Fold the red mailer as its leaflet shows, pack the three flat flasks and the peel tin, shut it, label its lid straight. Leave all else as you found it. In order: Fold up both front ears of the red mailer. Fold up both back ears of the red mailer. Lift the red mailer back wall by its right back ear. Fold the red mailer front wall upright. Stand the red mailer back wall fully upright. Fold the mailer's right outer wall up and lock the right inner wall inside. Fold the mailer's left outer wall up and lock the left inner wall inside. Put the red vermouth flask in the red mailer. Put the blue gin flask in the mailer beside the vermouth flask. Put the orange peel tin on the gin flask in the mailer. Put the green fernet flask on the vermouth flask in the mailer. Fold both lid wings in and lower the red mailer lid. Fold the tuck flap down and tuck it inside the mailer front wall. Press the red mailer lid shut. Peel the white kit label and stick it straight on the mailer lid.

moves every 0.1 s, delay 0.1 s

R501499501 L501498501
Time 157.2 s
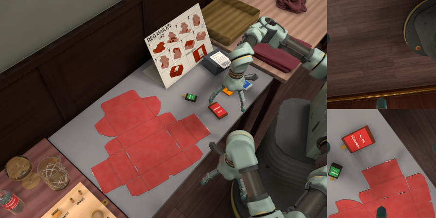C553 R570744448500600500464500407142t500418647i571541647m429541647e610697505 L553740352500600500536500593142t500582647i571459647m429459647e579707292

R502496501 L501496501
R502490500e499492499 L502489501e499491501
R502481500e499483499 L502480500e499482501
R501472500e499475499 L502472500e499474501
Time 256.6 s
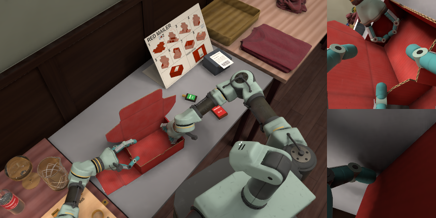C553 R507793433477591535418501443017t500483631i506513632m487513631e580710437 L464769398577526558540550424073t500546647i539477647m463479647e424735296

R497490496494500514500i502498499 Lm484509499
R497491497495500511500i501499499m500497499
Re513510501 Lm484509499
Ri499500500 Lm484509499
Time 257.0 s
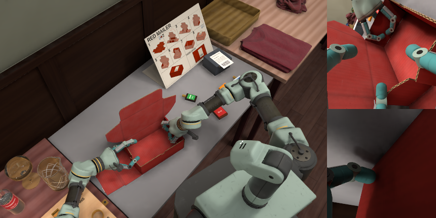C553 R505790432464589530418486444016t500483631i508511630m487511631e588713438 L464769398577526558540550424074t500546647i539477647m462478647e424735296

R500499500500500501500
Lm483508499
Lt500503499
hold
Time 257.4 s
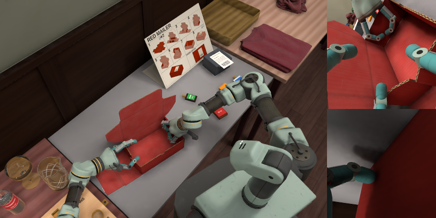C553 R505789432464588530419485444016t500483631i507511631m487511631e589715438 L464769398577526558540550424074t500546647i539477647m462478647e424735296

R501499499497500499500 Lm482508499
R502499498494499498500
R503498497490497498500
R503497496486496497500
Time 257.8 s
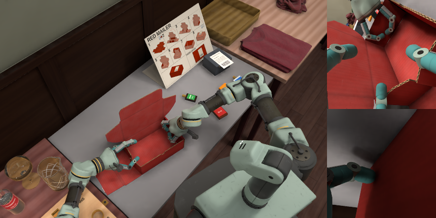C553 R506789431465591523419483444016t500482631i507511631m487510631e590714438 L464769398577526558540550424074t500546646i539477647m462478647e424735296

R504497495483496497500
R504496495482496497500m501499499 Lt500503501m482507499
R504497494483496497500t500502499 Lm481507499
R503497495484496497500
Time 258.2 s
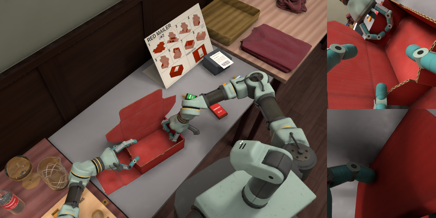C553 R507789429468595501421474444016t500482631i507511631m487510631e593714439 L464768398577526558540550424074t500546646i539477647m462478647e424735296

R502498495486497498500m502499499e499500500
R502498496489498499500
R501498497494498499500 Lm481507498
Rt500503498
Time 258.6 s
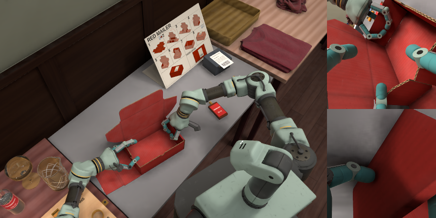C553 R508788427470594486423467445016t500482631i507512631m487511631e593714439 L464768398577526558540550424074t500546647i539477647m462478647e424735296

hold
Rm501499500 Lm480507499
hold
Rt500501501i505495502m497498502 Lm480506499
Rt500505499i499492498m503495498
R500500499t500510495i492489492m510492492
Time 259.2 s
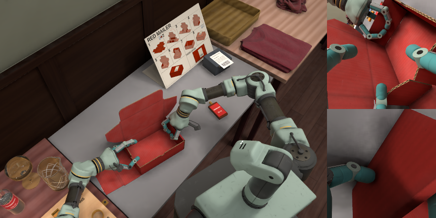C553 R508788427470594486423467445015t500482632i509509632m486509631e593714439 L464768398577526558540550424074t500546647i539477647m461478647e424735296

Rt500514492i486488487m515490488
Rt500513492
R500500499t500514492i488490489m510492492
hold
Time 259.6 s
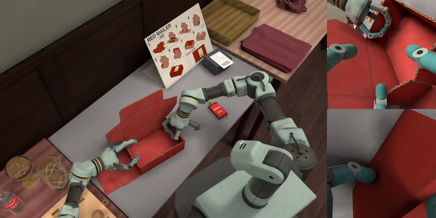C553 R508788427471595486423468445008t500483632i506506630m492507628e593714439 L464768398577526558540550424074t500546647i539477647m461478647e424735296

R500501499 Lt500502500m480506499
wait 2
R499503499 L502507498t500503500
R499504499 L501503498
R499507499 L501497499
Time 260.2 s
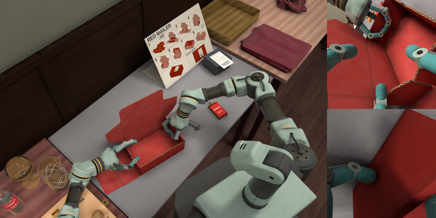C553 R508788427471595486422468445008t500483631i506507630m492507629e593714439 L464768398577526558540550424076t500546647i539477647m459477647e424735296

R499511499 L501491499
R499516499 L501488499
R499521498 L500488499t500498500m488506498
R499524498 L500492500m495505498
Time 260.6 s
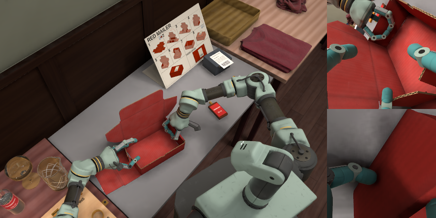C553 R508789427471595487422468446008t500485628i505508629m493508629e593715439 L465764397578526557541549423085t500548647i539477647m444483646e423733295

R500526498 Lm501502499
R500527498t500511498 L500499501t500499500m506501500
R500528498 Lm508500501
Lm509500501
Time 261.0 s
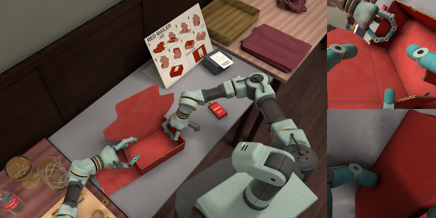C553 R508790427471595487422469446007t500486625i505508629m493509628e592715438 L465763397578526557541549423081t500546647i539477647m448485646e423732296

R499527497 Lm508499501
Lm508499500
R499525497499499502500 Lm506499500
Lm504499500
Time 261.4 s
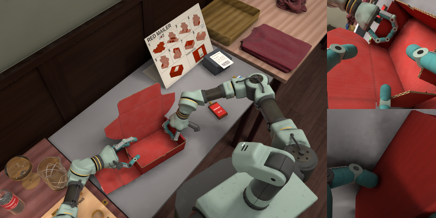C553 R508791428472595487422469446007t500486625i505508629m493509628e592716438 L465763397578526557541548423075t500546647i539477647m458482646e423732296

Lm503498500
R499523496 Lm503497500
Lm502496500
hold
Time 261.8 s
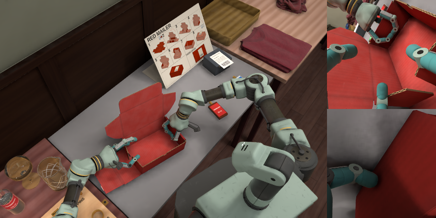C553 R508792428471595487422469446007t500486625i505508629m493508628e592716438 L465763397578526557541548423073t500546647i539477647m463478646e423732296

L499501501m499498500
L498502502m498498500
Lm497499500
hold
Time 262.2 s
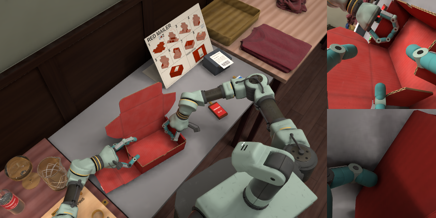C553 R508792428472595487422469446007t500485626i505508629m493508628e592716438 L464764398578526557541548422074t500546647i539477647m463476646e423732296

Lm497500501
Lm497500501
Lm496501501
Lm496501500
R500519496t500509500i490490492m508492494 L500499501
R502513494499501501500t500508501i492491494m506493495 L501497501500500501500m496501500
R504506492500503500500t500507502i494492496m504494497 L501493502501501503500
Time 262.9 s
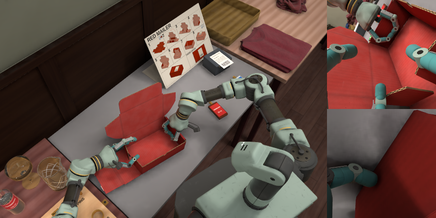C553 R508792428472595487422470446007t500485626i505508629m493508628e591716438 L464764398578526557541548423075t500546647i539477647m461477647e423732296

R504501492501503497500t500506501i495493496m503495497 L501491501503502508500
R503497492502502494500t500505500i498494498m501496499 L501490499505504514500m499500500
R502498494504501490500t500503500i500495500m499497501 L499493496507506519500m502500500
R502501497505500488500t500502499i502497500m498498501 L496496494508507522500
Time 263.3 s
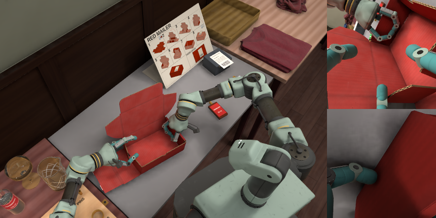C553 R508792426478597490418476448007t500484631i505507630m492507629e588713438 L464762398576533556532556424076t500546647i539477647m458477647e421728295

R501504499506500488500t500502500i502497500m497499501 L494499494508509524500
R501507500505500488500t500501500i503498501 L493500494508509525500
R501509500505500489500i503498501m497500502 L493500495507511524500
R501510500504500491500t500500501i503499502m497501502 L494501495507511524500
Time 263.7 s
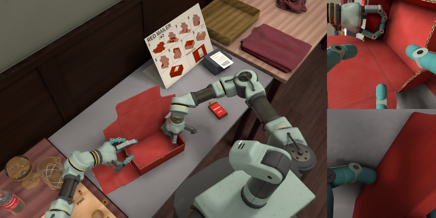C553 R509793426493600497416493447009t500484631i506507630m489507630e577710436 L461762396569549553504570429075t500546647i539477647m460477647e420721295

R502507500 L494500495506512523500
Ri502499501 L495500494506513523500
R505500502 L494499494506514523500
R509500504i502499501m499500501 L494500494505515523500
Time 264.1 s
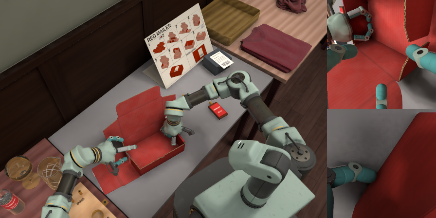C553 R509795426500600500415499447011t500484632i508507631m487508631e575710436 L458763394560564547472573437075t500546647i539477647m460477647e419716296

R514500508 L494501495504515522500
R518501511 L495501495503516522500
R522501513 L496500496500515521500
R524501514t500499500 L497499497496512521500
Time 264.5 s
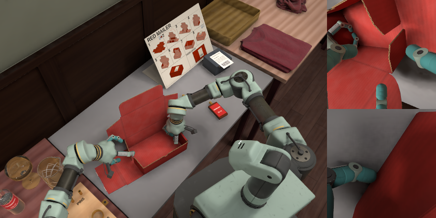C553 R514795429499600500415499447012t500484632i508507632m487508632e580710437 L454764392547579539438561452075t500546647i539477647m460477647e418711299

R526501515 L499499498491508520500
R526501516 L501499499487505520500
R524501515i502499501m498500501 L502498500484503519500
R522501514 L502498501484501517500
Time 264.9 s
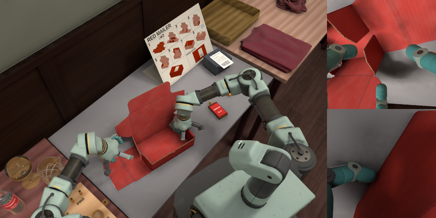C553 R523795435499600500415499447012t500483633i508506631m487508631e589709439 L453765391528593524421536451075t500546647i539477647m460477647e419703309

R518501510e512496502 L502498501487500514500
R513501507e508498501 L502498500491500510500
R508503504 L502498500495500506500
R504505502 L501499499
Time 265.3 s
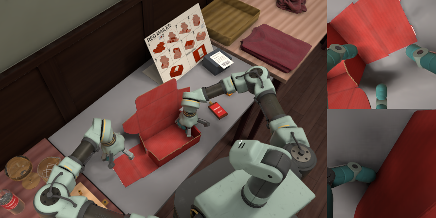C553 R527795438499600500416499446012t500483632i508506631m487508631e593708439 L453764391515598511417518448075t500546647i539477647m460477647e422697318

hold
R503505500
hold
hold
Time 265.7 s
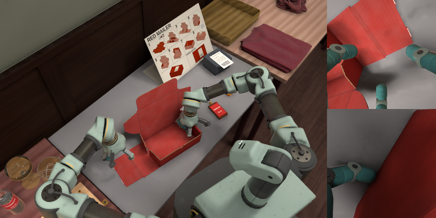C553 R528796438499600500416499446012t500483632i508506630m487508630e593708439 L453765390513599511417517447075t500546647i539477647m460477647e422697319

hold
hold
L502498500
L503498500
hold
L502498500
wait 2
L501502497t500498500i498501499m502501499
